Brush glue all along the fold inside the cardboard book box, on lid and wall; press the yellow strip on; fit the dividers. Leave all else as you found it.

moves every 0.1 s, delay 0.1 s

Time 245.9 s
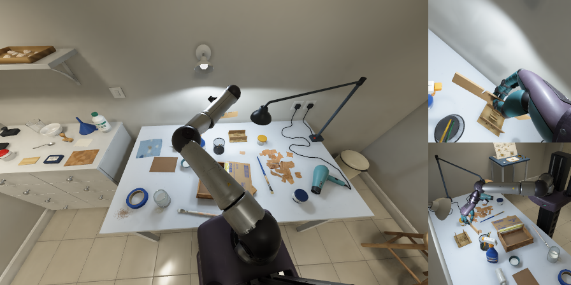C550 R513641429500600501479499598000t515538624i523553625m506554625r490542557l478542552e478592328

R483495436499480501500e479475464
R485502434499479501500e481479465
R486506434500479501500
R487509434500479501500
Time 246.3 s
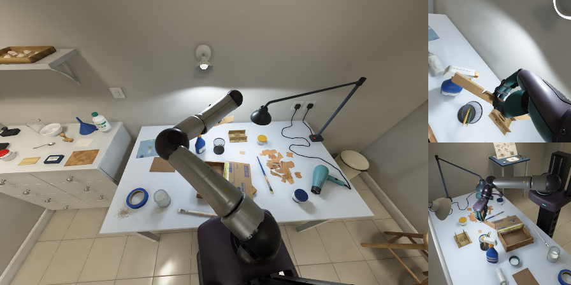C550 R506640405498600501455498589000t515538624i523553625m506554625r490542557l478542552e469581312

R488512434500479501500
R488516435499478500500e491487472
R489523438499477501500e491493478
R490531441500477501500
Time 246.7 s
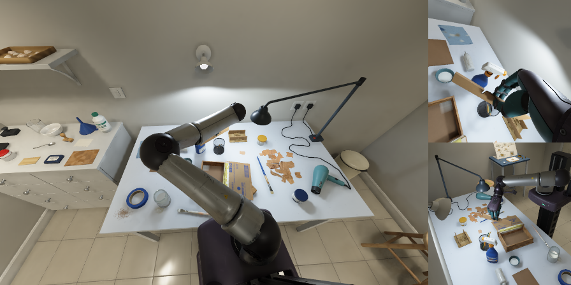C550 R502644386498600501436498577000t515538624i523553625m506554625r490542557l478542552e466576304

R493539446500477501500
R495546451500477501500
R497552458500478501500e497517513
R499556463500479501500e496524519
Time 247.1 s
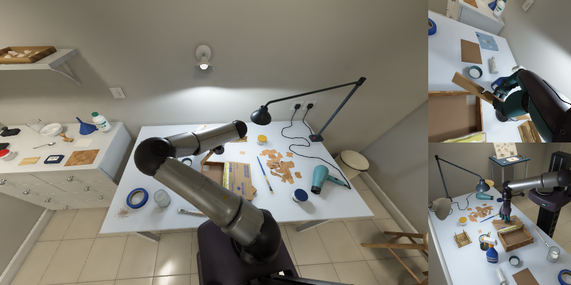C550 R499658367496600501418497557000t515538624i523553625m506554625r490542557l478542552e464576300

R500558465500479501500e496530522
R500557467500480501500e497533523
R500554470500482501500e497534521
R500548476500486501500e498532518
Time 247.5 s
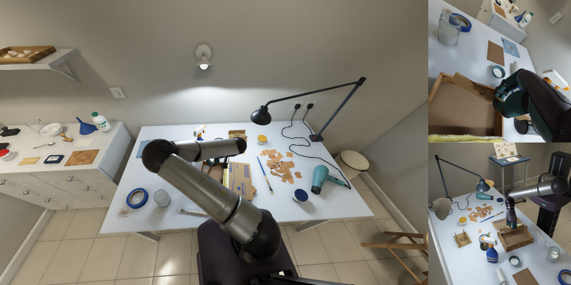C550 R498680354496600500405496532000t515538624i523553625m506554625r490542557l478542552e463588309

R501532485500491501500
R501516492
R501504497
hold
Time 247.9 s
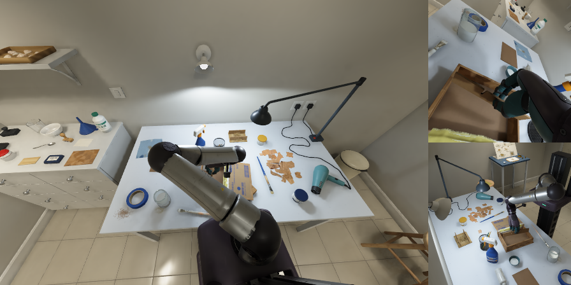C550 R498688351495600500403495525000t515538624i523553625m506554625r490542557l478542552e463593312

hold
hold
hold
hold
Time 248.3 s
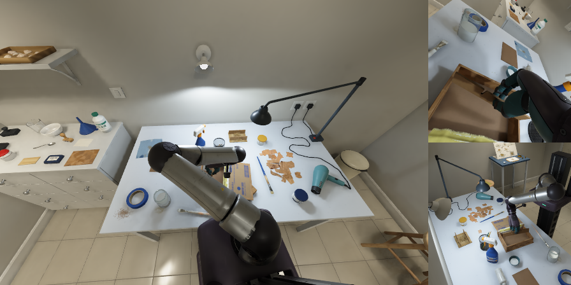C550 R498688351495600499403495525000t515538624i523553625m506554625r490542557l478542552e463594312

R502499500
hold
hold
hold
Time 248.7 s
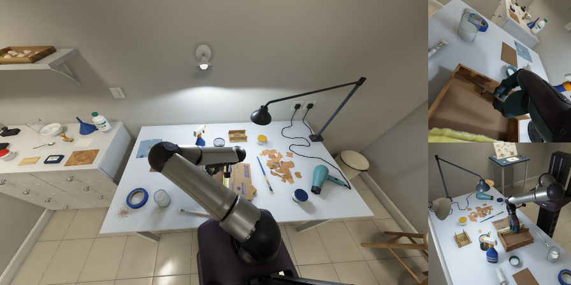C550 R498688351495600499403495525000t515538624i523553625m506554625r490542557l478542552e463593312

R501506500500501500500
R500512500501501500500
R501517500501499501500
R501518499501495501500
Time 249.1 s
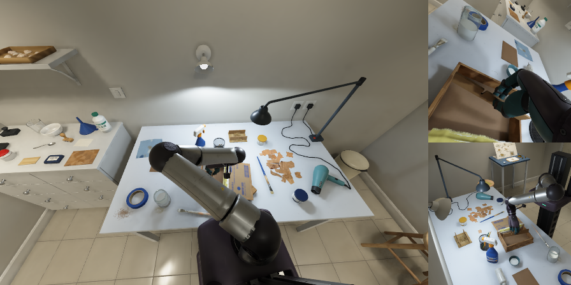C550 R498691351495600500403495525000t515538624i523553625m506554625r490542557l478542552e463594313

R501519499500491500500
R501519499500488500500e501521509
R501518499500489500500e501521508
R501516499500491500500
